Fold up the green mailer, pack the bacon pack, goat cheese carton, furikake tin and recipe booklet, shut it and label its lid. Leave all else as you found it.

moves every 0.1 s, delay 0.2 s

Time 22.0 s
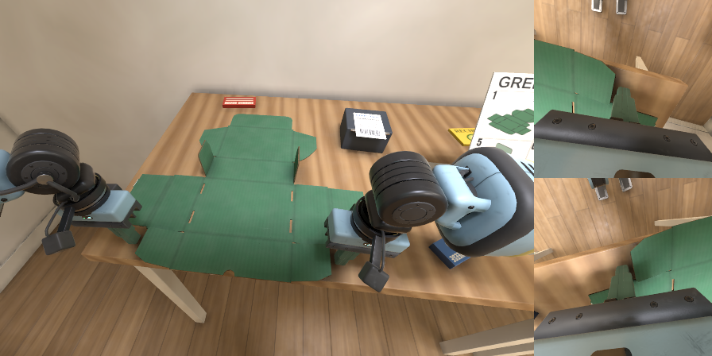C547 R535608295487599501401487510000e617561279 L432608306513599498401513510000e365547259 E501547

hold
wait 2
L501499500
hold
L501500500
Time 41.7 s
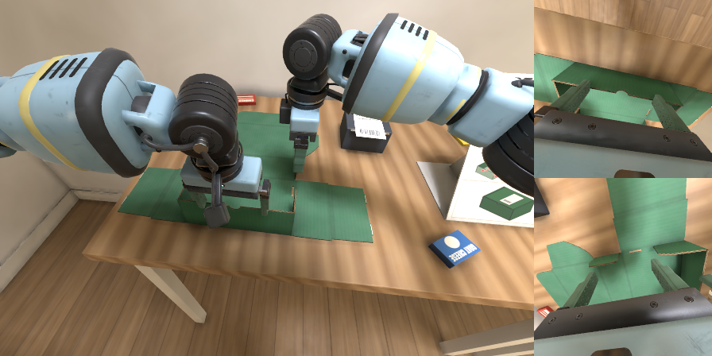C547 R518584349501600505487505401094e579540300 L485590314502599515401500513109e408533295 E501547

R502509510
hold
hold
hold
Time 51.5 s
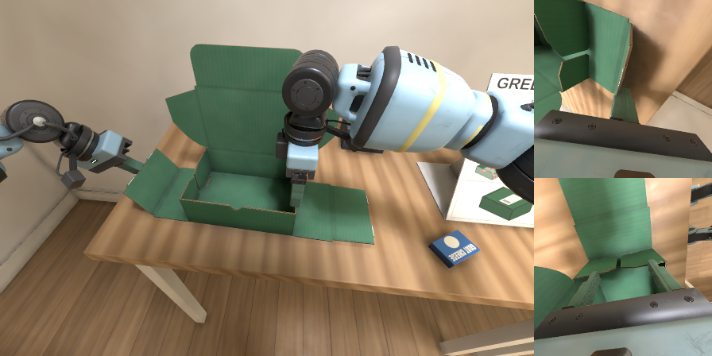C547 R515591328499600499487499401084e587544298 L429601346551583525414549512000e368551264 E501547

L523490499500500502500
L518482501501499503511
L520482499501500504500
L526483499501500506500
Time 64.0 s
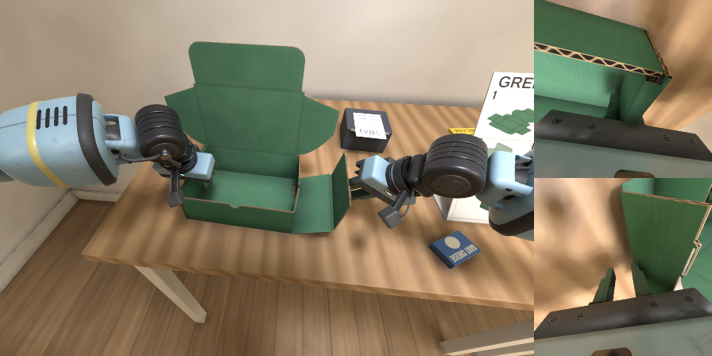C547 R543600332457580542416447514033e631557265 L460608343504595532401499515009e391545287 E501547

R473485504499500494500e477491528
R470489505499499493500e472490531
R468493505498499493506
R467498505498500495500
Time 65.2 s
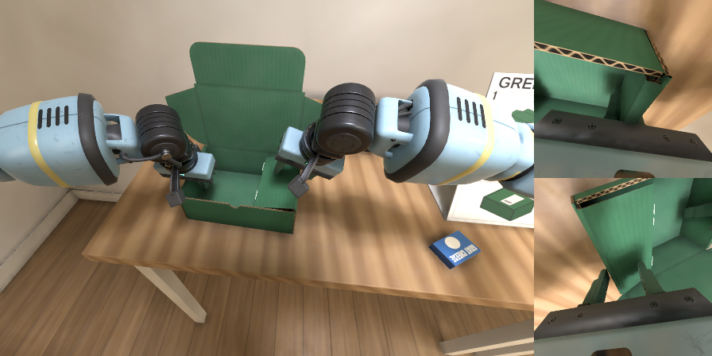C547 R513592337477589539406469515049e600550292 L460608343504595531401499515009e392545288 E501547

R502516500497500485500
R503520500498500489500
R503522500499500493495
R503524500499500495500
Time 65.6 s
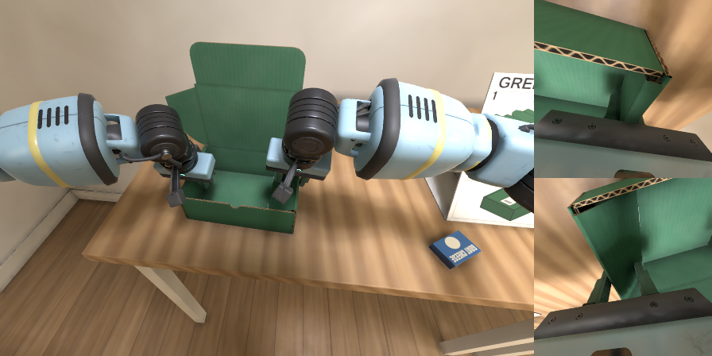C547 R514598337498594535402492516041e590548296 L460608343504595531401499515009e392545287 E501547

R503523500499500496490
R504513500499500497500
R503506500499500499489e501498500
R505503500
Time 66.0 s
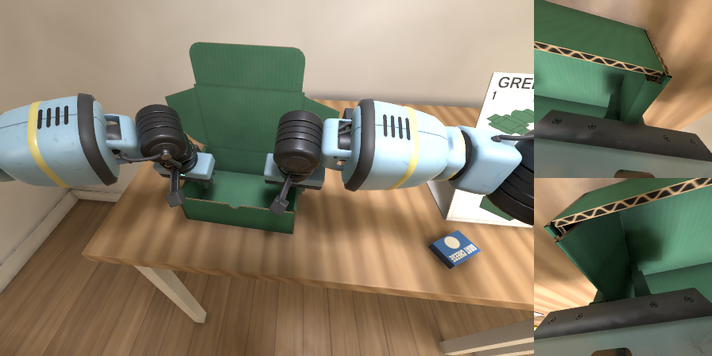C547 R515606337505594535401500516027e587551297 L460608343504595531401499515009e392545288 E501547

R504502500500500500490
R505501500
R504500500
R504499500500500500495
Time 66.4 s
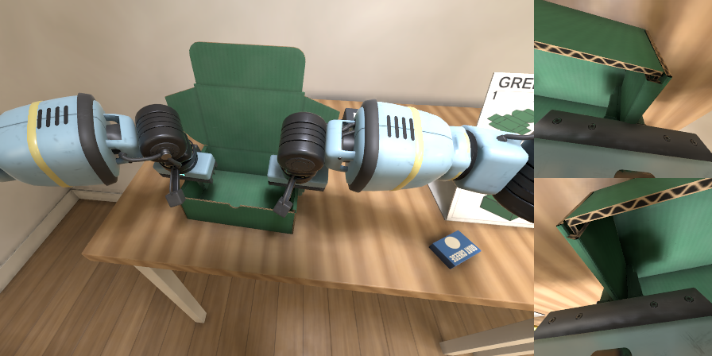C547 R517606336505594534401500516013e588550297 L460608343504595531401499515009e392545287 E501547

L501504502503500499500
L500504502
hold
hold
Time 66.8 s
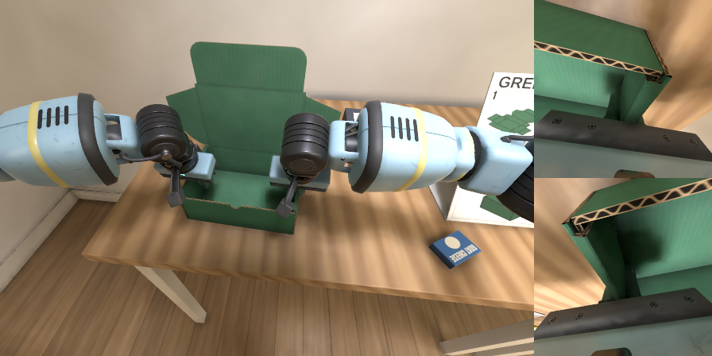C547 R517606336505594534401500516009e589550296 L460608343505595532401500516009e392545287 E501547

hold
hold
hold
hold
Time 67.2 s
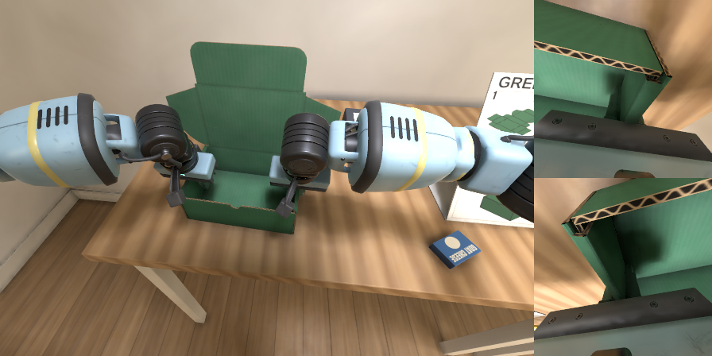C547 R518606336505594534401500516009e589550296 L460608343505595532401500516009e392545287 E501547

R501503501
R500507500
R500511500
R499515500
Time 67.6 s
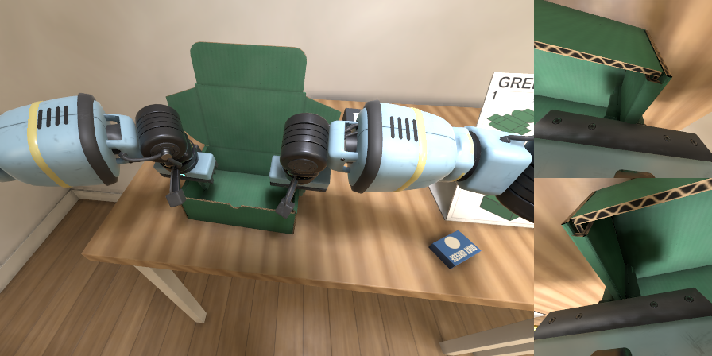C547 R517606336505594534401500516009e589550297 L460608343505595531401500516009e392545288 E501547

R499519500499501500500
R499522499
R499522499
hold
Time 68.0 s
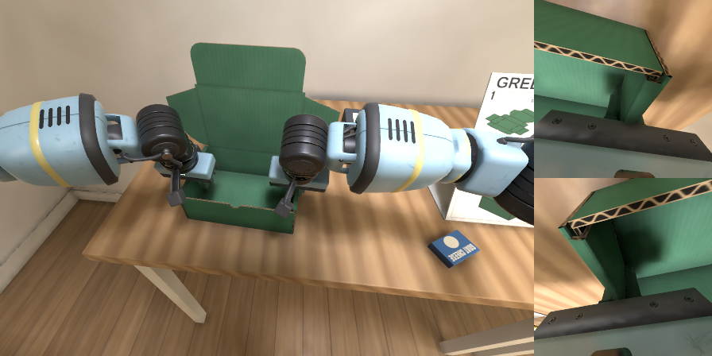C547 R517607337505594535401499517009e589551297 L460608343505595531401500516009e392545288 E501547

hold
hold
hold
hold
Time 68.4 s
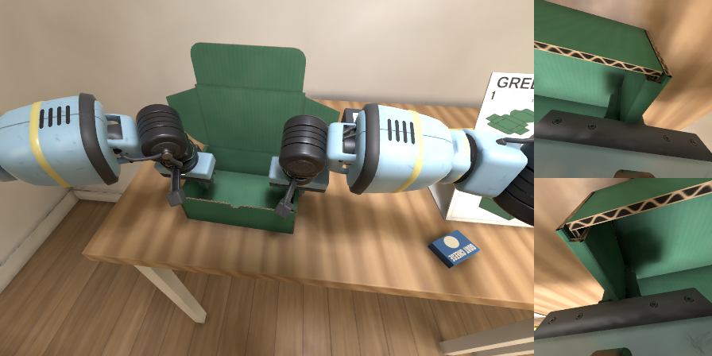C547 R517607337506594535401500517009e589551297 L460608343505595531401500516009e392545288 E501547

hold
hold
hold
hold
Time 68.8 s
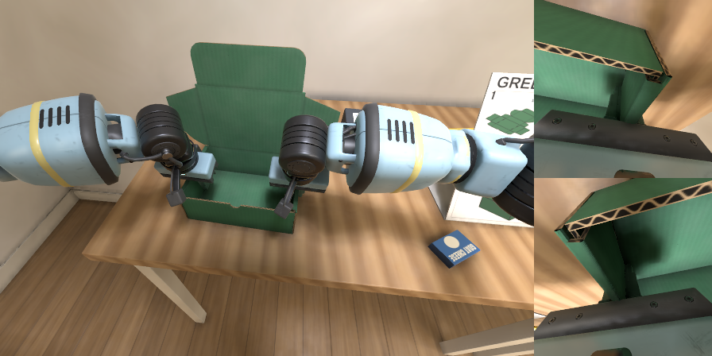C547 R517607337506594534402500517009e589551297 L460608343505595531401500516009e392545288 E501547

hold
hold
R498523500
R498525500
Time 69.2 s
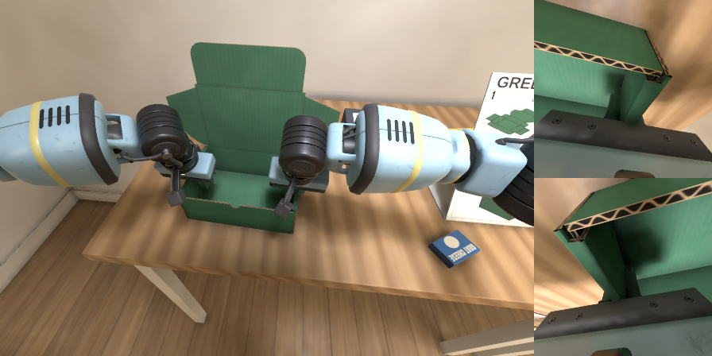C547 R517607336506594534402500517009e588551297 L460608343505595531401500516009e392545288 E501547

R498525500
hold
hold
hold
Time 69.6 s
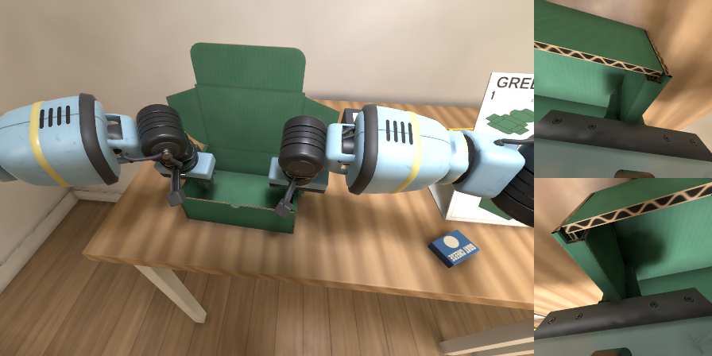C547 R517608337506594534401500517009e588552297 L460608343505595531401500516009e392545288 E501547

R499523500500500500515 L500504502503500499515
hold
hold
hold
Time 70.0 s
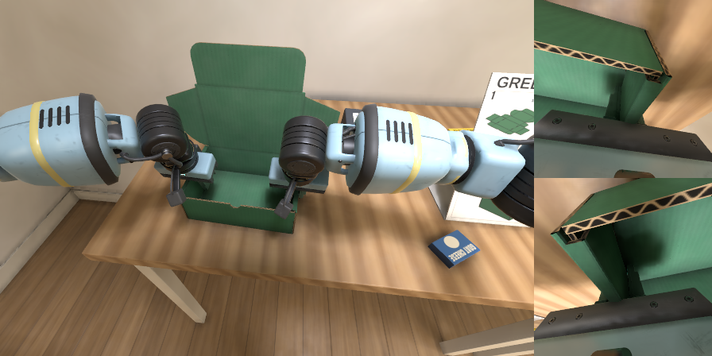C547 R517608336505594533401499517023e588552297 L460608343505595532401500516017e392545288 E501547

hold
R500521502
hold
hold
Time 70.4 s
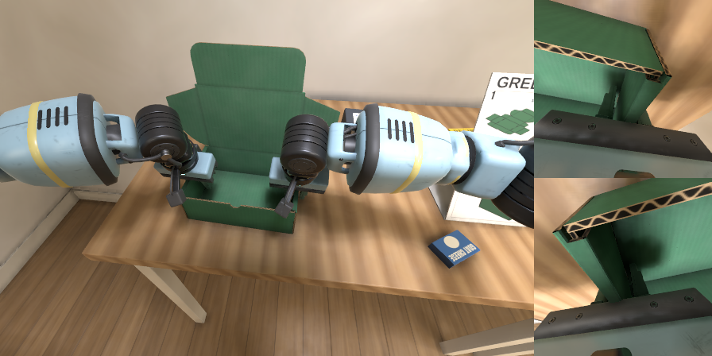C547 R517608336503595531401498517024e589552297 L460608343505594533401500516024e392545288 E501547

hold
R501499502 L499486501e497489498
R501476502 L499467501
R500455503e498473502 L500453502
R500447499e499469501 L501453499
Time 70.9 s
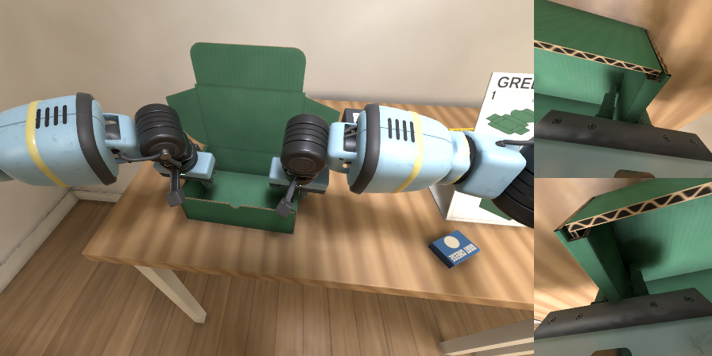C547 R517608336503595531401498517024e589552297 L460607343505594532401500516024e391543288 E501547

R500446499e499470500 L500454499
R500452500 L500459501
R500471501 L500475501
R500491501
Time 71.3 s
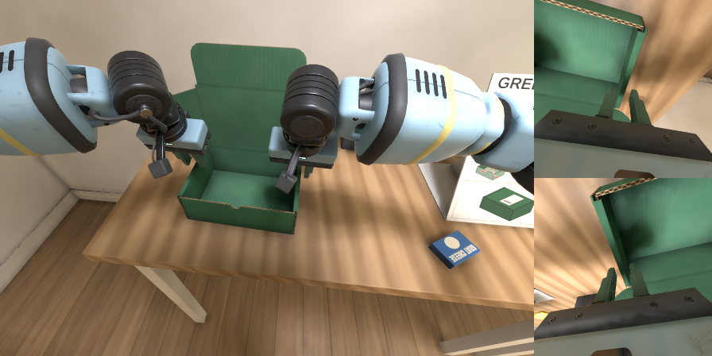C547 R517590336505594533401500517024e589540297 L460588343505594534401500516024e391534286 E501547

hold
hold
L500501500
hold
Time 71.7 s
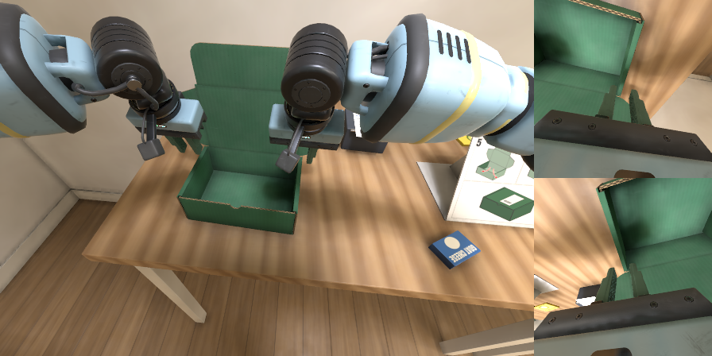C547 R517579336506594534401500517024e588536297 L460579343505594534401500515024e391531286 E501547

R500500498
hold
R500500499
hold
hold
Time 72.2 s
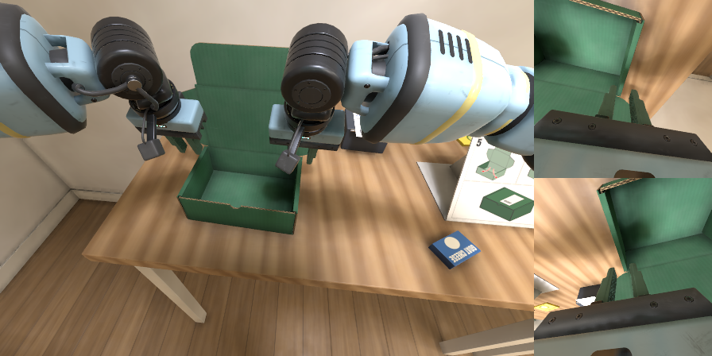C547 R517579335506594534401500517024e588536296 L460579343505594534401500516024e391531286 E501547

R500500500 L500500500
R500494500e498505500 L500494500e500501500
R500485500501500500500e496505499 L500485500501500500500e500499499
R500477500e495498497 L500477500e501491498
R500473499501500500500e494493496 L500473500501500500500e502486497
R500470499e493491495 L500469500e503483496
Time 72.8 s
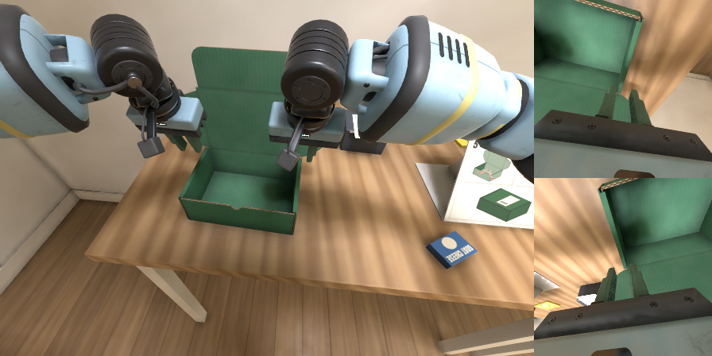C547 R517578336505594534401499517024e588540297 L460578344505594534401500516024e391533287 E501547

R500473500e493488494 L500472500e504481495
R500477500501500499500e494485492 L500477500e504479494
R500479500e495485491 L500480500500500500500e504479493
R500479500e495485490 L500479500501500500500e504480492
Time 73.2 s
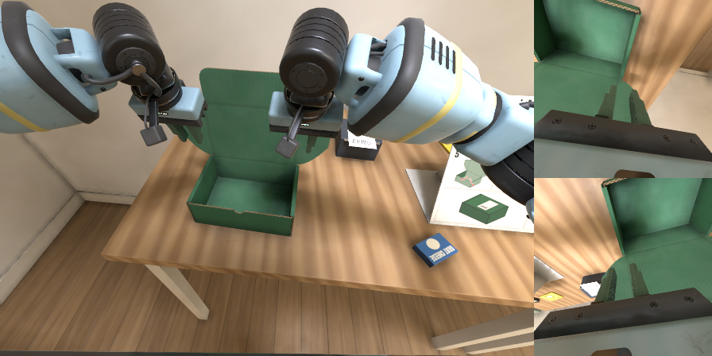C547 R517576342505593535401499517024e585547301 L460576349506593536401500516024e392537290 E501547

R500481499e494486489 L500480500e505481491
R500483500e493489487 L500483499e506481491
R500488500499500500500e492492485 L500489500499500500500e508484490
R500497500498500500500e491497484 L500497501498500500500e509488490
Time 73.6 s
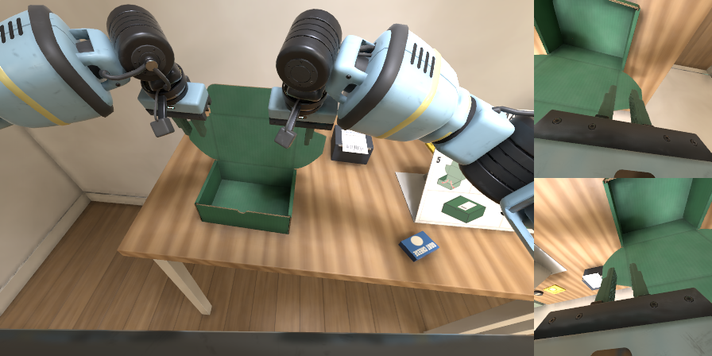C547 R517578350506593536401500517024e583552304 L460578358505593536401500516024e394539295 E501547

R500505501498500500500e492507490 L500505501498500500500e507498495
R500508501 L500508500498500500500
R500505501499500500500
hold
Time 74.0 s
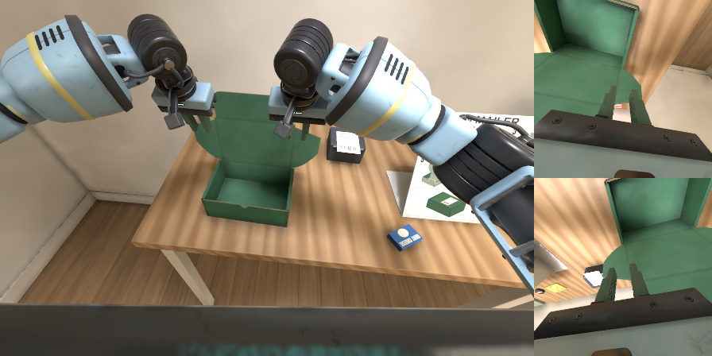C547 R517584360506594535401500517024e579559309 L460584368505594535401500516024e398542301 E501547

R500495499
R500499496 L496500498500498500507
R500499481e511493499 L480505492500488498500
R500499467e519485498 L462510484499478496512
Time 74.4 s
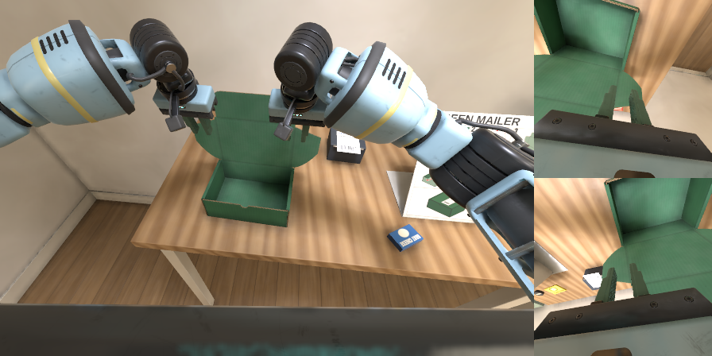C547 R517585359506594534401500517024e579560308 L460585367506594534401500516024e398543301 E501547

R500498474e514487498 L453512479498473496500
R500499489 L452513478498472496507
R500500499 L453514479498472495500
L454514480498473495507
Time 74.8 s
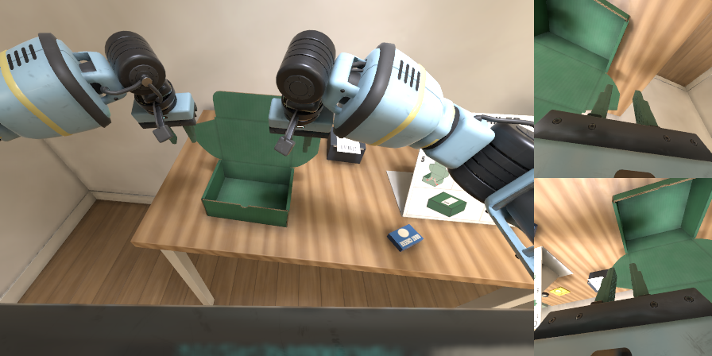C547 R517585350506594534401500517024e584556308 L447589361500594533401505488037e388545295 E501547

L453513479498472496500
L453512478498472496506
L454513478498472495500
L454513478498473495507
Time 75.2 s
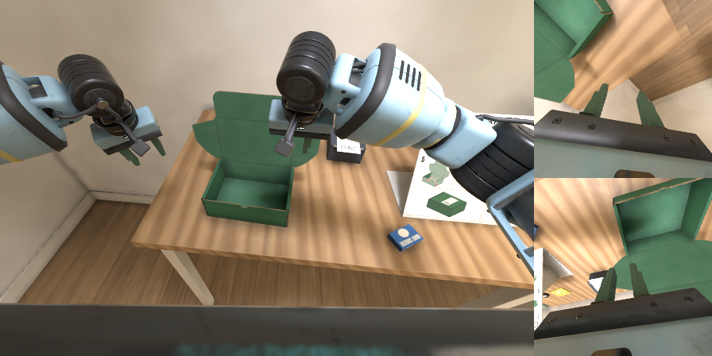C547 R517585349506594534401500517024e584556307 L426595352494595529415510448051e375548282 E501547

L454513479498473496500
L454513479498472496506
L454514478498472496500
L454514478498472496507
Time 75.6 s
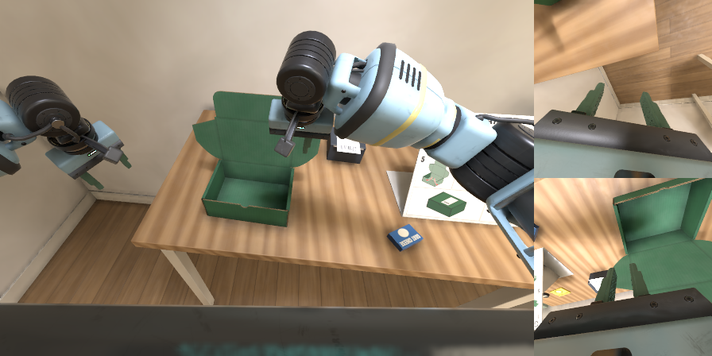C547 R517585349506594534401500517024e584556308 L406601342490597523445514418064e365550268 E501547

L455513479499473495500
L455513479499473495507
L455514478498472496500
L454514478498472496506
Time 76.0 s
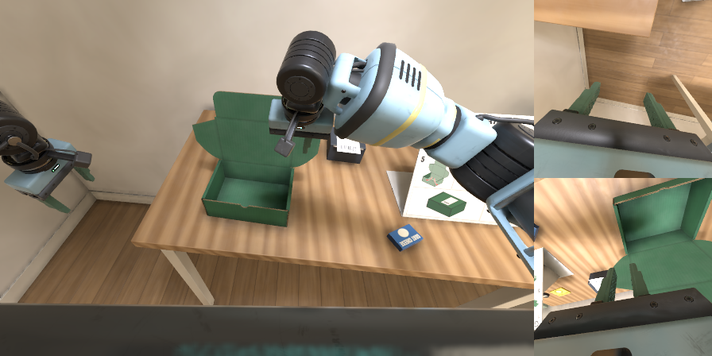C547 R517585349506594534401500517024e584556308 L386607332488598516484514402077e359550254 E501547

L455513478498473495500
L455513478498473496507
L455513479498472496500
L455514479498472495507
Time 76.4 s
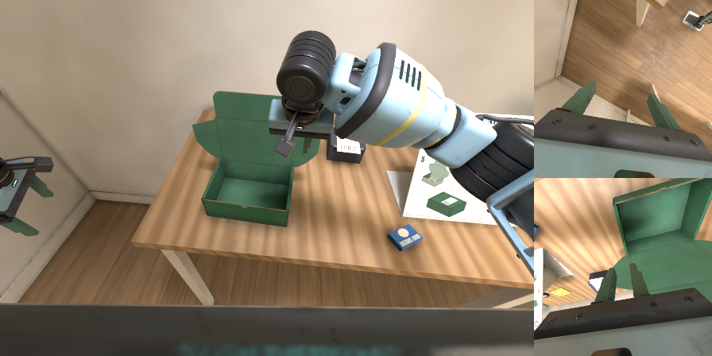C547 R517585349506594534401500517024e584556308 L366613323490599509527511404090e356549243 E501547

L456514479499473496500
L456514478498473496506
L456513479498473496500
L459512481499474496500
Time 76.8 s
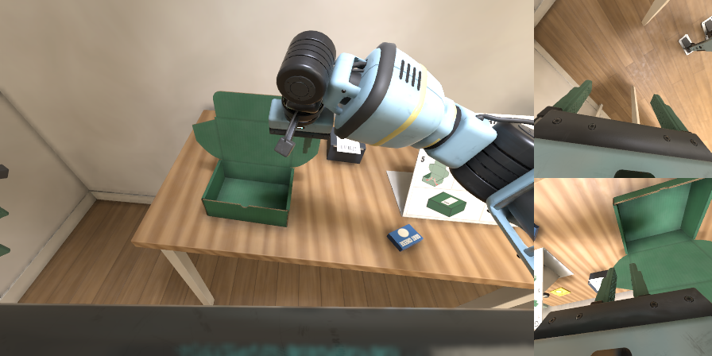C547 R517585349506594534401500517024e584556308 L347619313495600503564506424104e355548237 E501547

L475508488499484498500
L491502496500495499500
L500500500500500500500
hold
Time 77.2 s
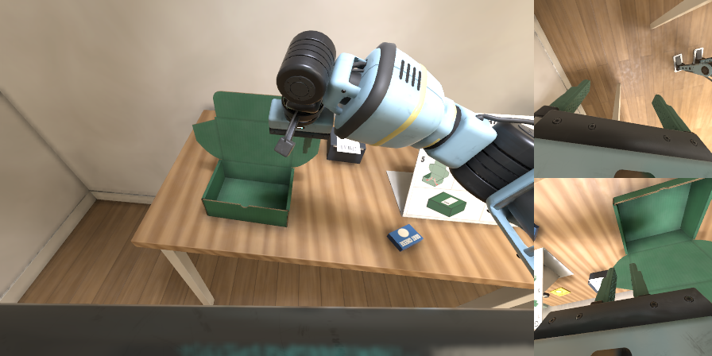C547 R517585349506594534401500517024e584556308 L331624305500600500586500450110e355548236 E501547

hold
hold
hold
R500499500
hold
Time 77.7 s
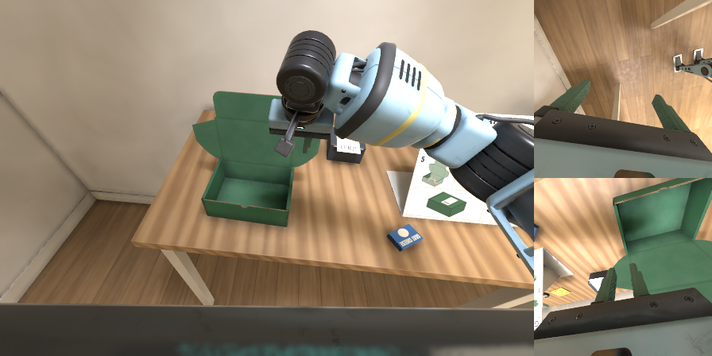C547 R517585349506594534401500517024e584556308 L330624305500600500587500451110e355548236 E501547

hold
hold
B501500498
B503500491
B506501481
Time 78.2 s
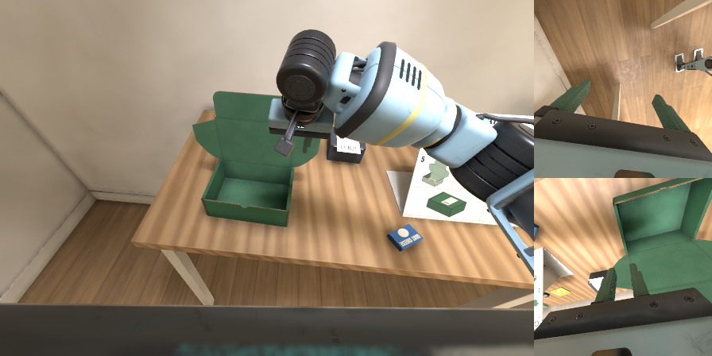C547 R517584349506594534401500517024e584555308 L330624305500600500587500450110e355548236 E501547

B510502471
B513503462
B516504454
B519504446
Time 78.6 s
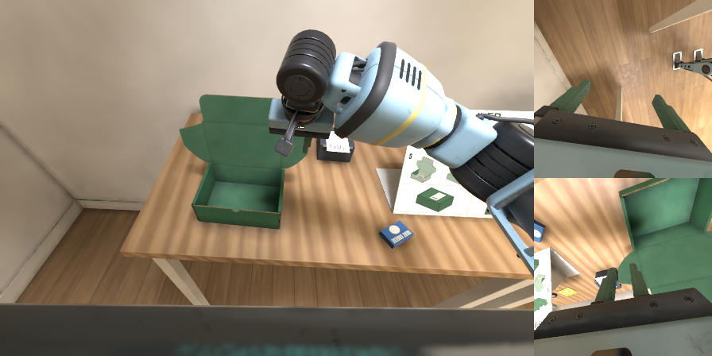C547 R517584350506594534401500517024e583555309 L330624305500600500587500450110e355548233 E501547

B522504439
R500500501 B524505433
B525505428
B526505424
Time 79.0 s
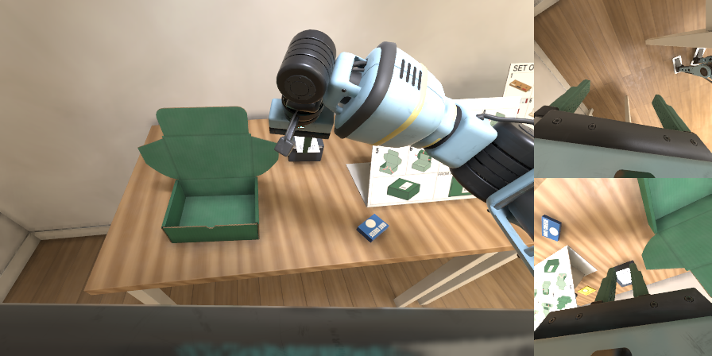C547 R517584350506594534401500517024e584555308 L330624305500600500587500450110e355548236 E501547

B527505422
L501499500 B528505420
B528505420
B528505421
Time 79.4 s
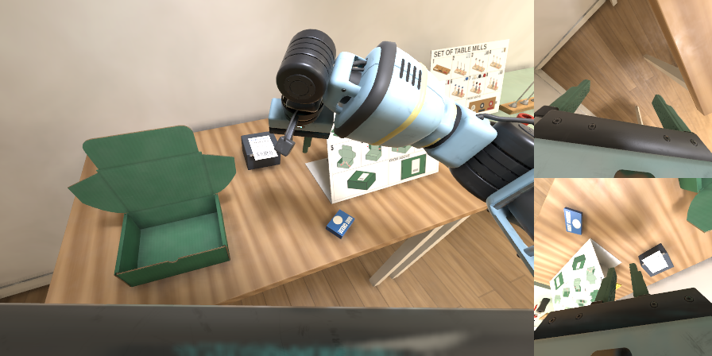C547 R517584349506594534401500517024e584555308 L330624305500600500587500450110e355548236 E501547

B527505423
B525504426
B523504431
B522504437
